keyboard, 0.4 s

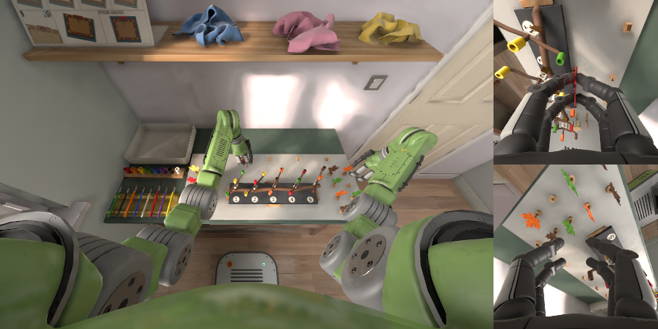R 502 654 383, -17 98 13, -59 0 -81, 34, tips 19 -25 146, 18 25 147, -18 25 146, -18 -25 146. L 2 669 455, 29 95 -6, 11 3 99, 0, tips 18 5 146, 18 -7 146, -18 -7 146, -18 6 146. Base. Head 0 57. Camera 1681, 0 84 54, 100 0 0

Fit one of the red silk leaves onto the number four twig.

L> d90 r28 s14 i1 q2 j1
